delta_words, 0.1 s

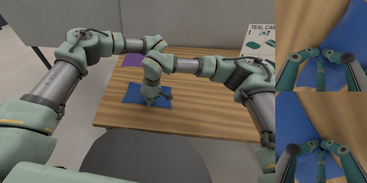R 58 462 327, 0 100 1, -94 0 -35, 9, tips 0 -13 147, 6 4 147, -15 9 147. L 79 462 450, 0 100 0, 77 0 -63, 12, tips 0 11 147, 11 -6 147, -15 -10 147. Base. Head 9 49. Camera 1278, 0 75 66, 100 0 0

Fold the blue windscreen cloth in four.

R down 3 tipaway 0 close 6t500499500i495497500m504497500 L left 1 down 3 tipaway 0 close 12t500499500i495503500m503503500 B500500500 E501500
